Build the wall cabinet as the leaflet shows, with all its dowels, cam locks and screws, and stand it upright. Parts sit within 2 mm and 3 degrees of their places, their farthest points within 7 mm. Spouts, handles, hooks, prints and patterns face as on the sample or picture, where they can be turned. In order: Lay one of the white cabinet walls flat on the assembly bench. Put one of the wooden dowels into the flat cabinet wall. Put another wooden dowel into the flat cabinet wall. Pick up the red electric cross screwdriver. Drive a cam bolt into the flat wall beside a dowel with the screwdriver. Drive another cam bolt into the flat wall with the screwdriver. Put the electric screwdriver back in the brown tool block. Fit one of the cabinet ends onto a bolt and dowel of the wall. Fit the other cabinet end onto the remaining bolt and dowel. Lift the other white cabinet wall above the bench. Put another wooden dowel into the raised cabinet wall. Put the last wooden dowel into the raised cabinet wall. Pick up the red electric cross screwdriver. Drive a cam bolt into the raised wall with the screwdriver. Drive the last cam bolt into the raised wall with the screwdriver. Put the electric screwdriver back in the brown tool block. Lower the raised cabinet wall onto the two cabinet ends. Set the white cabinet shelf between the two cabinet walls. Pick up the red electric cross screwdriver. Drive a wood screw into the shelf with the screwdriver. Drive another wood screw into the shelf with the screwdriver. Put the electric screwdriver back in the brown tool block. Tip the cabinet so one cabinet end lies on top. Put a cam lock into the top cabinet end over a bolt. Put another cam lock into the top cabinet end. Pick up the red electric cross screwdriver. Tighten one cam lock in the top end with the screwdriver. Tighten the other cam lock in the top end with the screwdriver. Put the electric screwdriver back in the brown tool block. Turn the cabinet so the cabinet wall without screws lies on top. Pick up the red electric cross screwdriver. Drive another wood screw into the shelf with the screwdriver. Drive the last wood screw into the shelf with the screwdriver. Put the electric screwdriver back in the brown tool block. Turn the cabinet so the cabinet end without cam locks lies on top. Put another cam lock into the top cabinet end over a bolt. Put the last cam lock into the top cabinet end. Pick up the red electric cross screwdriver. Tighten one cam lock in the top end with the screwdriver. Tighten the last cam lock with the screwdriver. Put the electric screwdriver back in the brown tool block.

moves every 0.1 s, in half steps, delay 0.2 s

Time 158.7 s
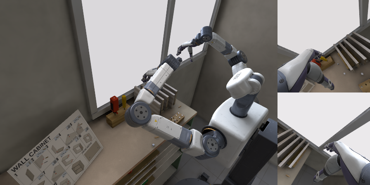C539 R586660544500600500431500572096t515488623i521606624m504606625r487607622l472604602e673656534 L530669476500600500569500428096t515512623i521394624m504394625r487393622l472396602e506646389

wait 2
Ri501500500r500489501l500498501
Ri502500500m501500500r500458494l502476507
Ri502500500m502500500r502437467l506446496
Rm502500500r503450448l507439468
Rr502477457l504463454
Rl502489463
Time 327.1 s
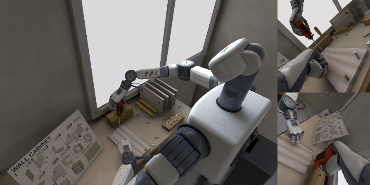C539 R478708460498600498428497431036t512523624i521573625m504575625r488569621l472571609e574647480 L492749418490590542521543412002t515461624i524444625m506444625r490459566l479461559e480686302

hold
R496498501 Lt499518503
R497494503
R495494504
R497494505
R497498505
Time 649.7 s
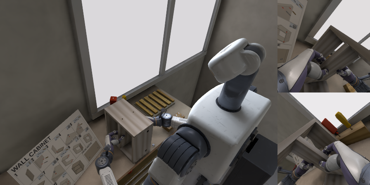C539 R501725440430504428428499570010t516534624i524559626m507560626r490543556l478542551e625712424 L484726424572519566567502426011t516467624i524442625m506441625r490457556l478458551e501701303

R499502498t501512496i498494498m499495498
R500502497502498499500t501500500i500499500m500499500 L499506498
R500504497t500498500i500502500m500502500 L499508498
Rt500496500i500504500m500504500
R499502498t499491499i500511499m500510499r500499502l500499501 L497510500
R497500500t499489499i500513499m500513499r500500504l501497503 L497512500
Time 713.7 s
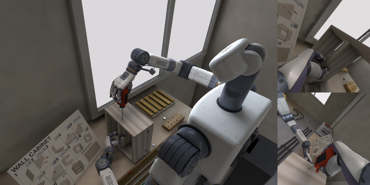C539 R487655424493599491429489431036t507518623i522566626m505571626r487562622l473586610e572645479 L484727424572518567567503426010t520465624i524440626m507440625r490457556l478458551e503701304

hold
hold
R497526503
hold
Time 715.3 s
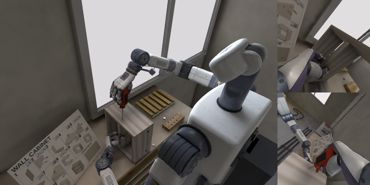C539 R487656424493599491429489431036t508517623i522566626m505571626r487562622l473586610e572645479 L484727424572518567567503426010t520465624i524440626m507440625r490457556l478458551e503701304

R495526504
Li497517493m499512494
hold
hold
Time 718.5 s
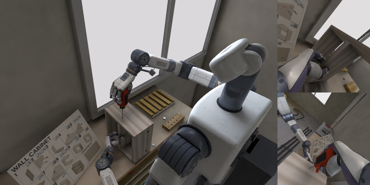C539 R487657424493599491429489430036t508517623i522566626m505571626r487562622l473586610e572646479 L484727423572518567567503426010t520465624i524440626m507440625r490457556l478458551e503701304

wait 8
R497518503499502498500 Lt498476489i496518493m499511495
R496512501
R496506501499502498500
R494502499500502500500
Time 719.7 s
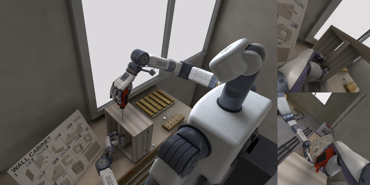C539 R488656423492599491430489430036t508517623i522566626m505571626r487561622l473586610e572646479 L484727424572518567567503426010t520465624i523440626m507440625r490457556l478458551e503701304

R496498498
R497494500
R497486500
R499476498497500500500
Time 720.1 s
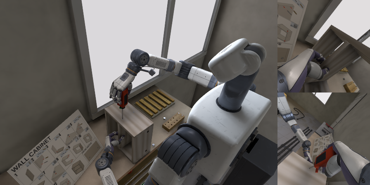C539 R487656423493599492429489430036t510517623i522566626m505570626r487561622l473586610e572645479 L484727424572518567567503426010t520465624i523440626m506441625r490457556l478458551e503701304

R499470498
R498470501t503535490r500497499
R498480501
hold
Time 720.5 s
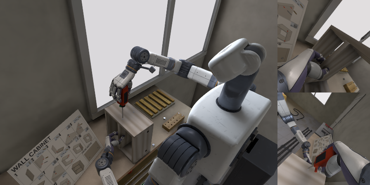C539 R487652423493599491429489430036t512517624i522567626m505570626r488560621l473586610e571643479 L484727424572518567567503426010t520465624i523440626m506440625r490457556l478458551e503701304

hold
hold
R518500522t502535490r501497499
R539502543
R558504563e566510536
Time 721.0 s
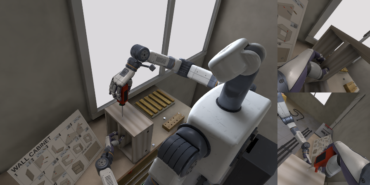C539 R487650423493599491429489430036t511517624i522567626m505570626r487560621l473586610e571642479 L484727424572518567567503426010t520466624i523440626m506441625r490457556l478458551e503701304

R564508567e575510537
R552514556
R534516537t502534490 Lt497475489i498516493
R515512518
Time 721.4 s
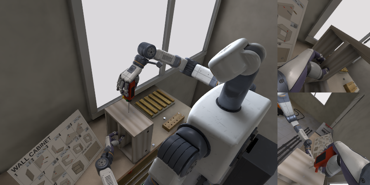C539 R497651433492599491429488430036t510517624i522567626m505570626r487560622l473586610e582644485 L484727424572518567567503426010t520466624i523440626m506441625r490457556l478458551e503701304

hold
hold
hold
hold
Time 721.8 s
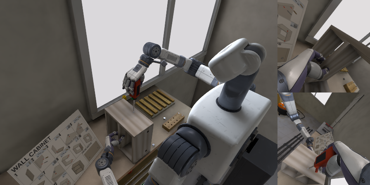C539 R502653438493599491429488430036t509517623i522567626m505570626r487560622l473586610e588646487 L484727424572518567567503426010t520465624i523440626m506440625r490457556l478458551e503701304

R499504498t501534490r501496499
R499508496
R499508498
R498506501
R498502501
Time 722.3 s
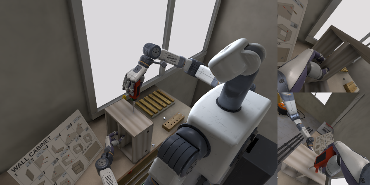C539 R502654437493599491429489430036t509517623i522567626m505570626r487561622l473586610e588646487 L484727424572518567567503426010t520465624i523440626m506440625r490457556l478458551e503701304

hold
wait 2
R498500501
hold
R498502501t500534490
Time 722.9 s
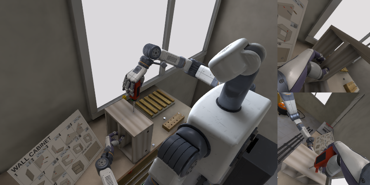C539 R502655437493599491429488430036t509517623i522566626m505570626r487561622l473586610e588647487 L484727424572518567567503426010t520465624i523440626m506440625r490457556l478458551e503701304

R498502501
R498504501
R498504501
R498504501
R498504504
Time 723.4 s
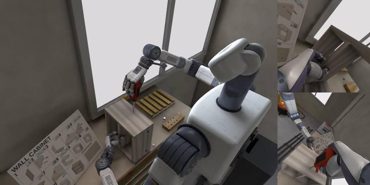C539 R502656437493599491429488430036t508517623i522566626m505570626r487561622l473586610e588647487 L484727424572518567567503426010t520465624i523440626m506440625r490457556l478458551e503701304

R498504504
R498504504
hold
R497504503
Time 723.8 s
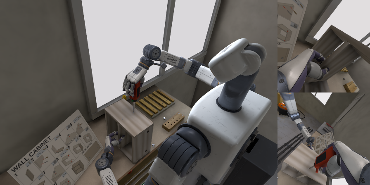C539 R502656437493599491429488430036t507518623i522566626m505570627r487561622l473586610e588648487 L484727424572518567567503426010t520465624i523440626m506440625r490457556l478458551e503701304

Lt496476490i497517494
hold
hold
R497508503
R498510504
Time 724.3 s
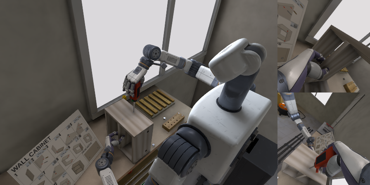C539 R502656437493599491430488430036t507518623i522566626m505571627r487561622l473586610e588648487 L484727424572518567567503426010t519465624i523440626m506440625r490457556l478458551e503701304

R499512506
R498516507
R498518507t504533491r501494498
R498520507
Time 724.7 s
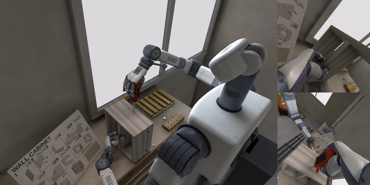C539 R502656437493599490430488430036t506518623i522566626m505571627r487562622l473586610e589648487 L484727424572518567567503426010t519465624i523440626m506440625r490457556l478458551e503701304

hold
hold
R495520507
hold
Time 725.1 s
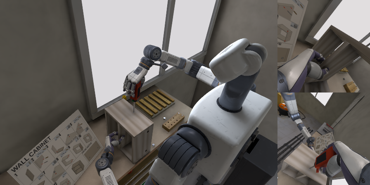C539 R503656437492599490430487430036t506518623i522566626m505571627r487562622l473586610e589648487 L484726424572518567567503426010t519465624i523440626m506440625r490457556l478458551e503701304

Rt505533491r501493497
hold
hold
hold
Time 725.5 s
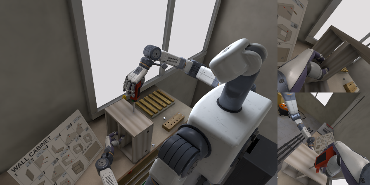C539 R503657437492599490430487429036t506518623i522566626m505571627r487562622l473586610e589648487 L484726424572518567567503426010t519465624i523440626m506440625r490457556l478458551e503701304

Rt506533491r501494498
hold
hold
hold
R496522508
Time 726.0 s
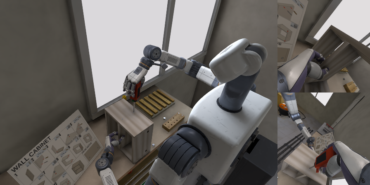C539 R503657438492599490430487429036t506518623i522566626m505571627r487561622l473586610e589648487 L484726424572518567567503426010t519465624i523440626m506440625r490457556l478458551e503701304

hold
Rt511534491r500495498
R496524508
hold
R497524505
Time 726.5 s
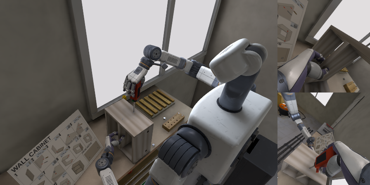C539 R503657438492599490430487429036t507518623i522566626m505571627r487561622l473586610e589649487 L484726424572518567567503426010t519465624i523440626m506440625r490457556l478458551e503701304

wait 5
R496526508
hold
R496528508
hold
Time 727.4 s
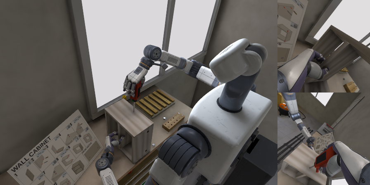C539 R503657438491599490431487429036t508518623i522566626m505571627r487561621l472586610e589649487 L484726424572518567567503426010t519465624i523440626m506440625r490457556l478458551e503701304

hold
hold
hold
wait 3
R497520505
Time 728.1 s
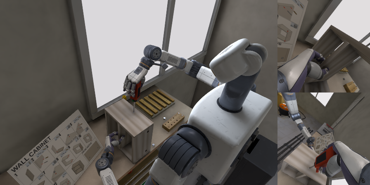C539 R503657438491599490431487429036t508518623i522566626m505571627r487561621l472586610e589649487 L484726424572518567567503426010t519465624i522440626m506440625r490457556l478458551e503701304

R497512503502502499500
R496506501
R496502501500500500500
R497498500
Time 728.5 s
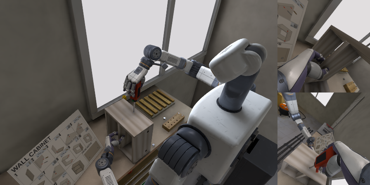C539 R503656438491599490431487429036t508518623i522566626m505571627r487560621l472586610e589649487 L484727424572518567567503426010t519465624i522440626m506440625r490457556l478458551e503701304

R498494501
R497484500
R497474500
R499468498t506534490r501497499
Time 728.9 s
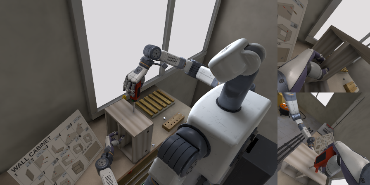C539 R502656438491599491431487429036t510517624i522567626m505570627r487559621l472586610e589649487 L484727424572518567567503426010t519465624i522440626m506440625r490457556l478458551e503701304

R498470501
R498480501t504535490
R498492501
hold
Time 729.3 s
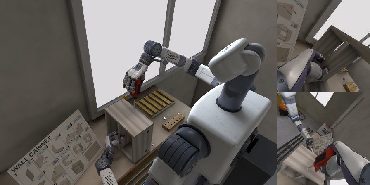C539 R502650438491599490431487429036t511517624i522567626m505570627r487559621l472586610e588646487 L484726424572518567567503426010t519465624i522440626m506440625r490457556l478458551e503701304

Rt503534490
hold
R486500514500506500500 Lt497488496i499508497m500506498
R465500537500516500500 L502510499t499500500i500501500m500501500
